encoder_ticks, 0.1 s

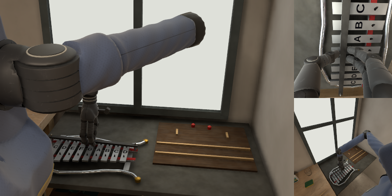R joints 94 35 -114 116 -69 -4 -9, 627 -142 63, -5 0 -100, -100 4 5, 21, tips 0 -22 176, 15 22 178, -15 22 178. Torso joints 758. Base. Camera -580 -538 827, 90 11 -41, 13 -99 2
3115,2444,752,3366,1259,2001,1950,21,0,-22,176,15,22,178,-15,22,178,758,0,0,2048

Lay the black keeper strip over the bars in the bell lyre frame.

3115,2444,752,3366,1259,2002,1950,30,0,-29,177,15,25,178,-15,25,178,758,0,0,2048
